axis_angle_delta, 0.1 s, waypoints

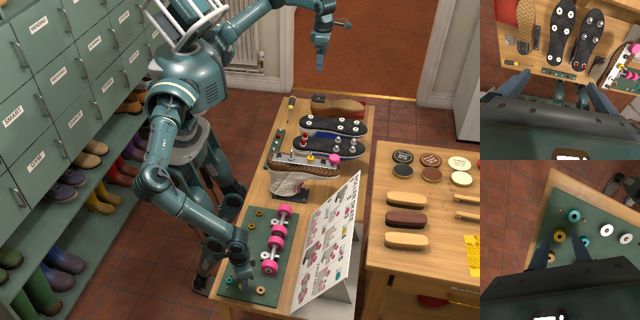R 340 -525 40, 0 0 -100, -57 82 0, 42. L 472 222 435, 0 0 -100, 0 -100 0, 110. Base. Camera 624 -1265 1257, -24 71 -66, 96 27 -7

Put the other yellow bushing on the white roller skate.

right position: -0.1 -0.1 -1.6; rotation: -0.68 0.73 0.00 0.1
left position: 0.0 0.0 0.0
base: 0.0 0.0 0.0
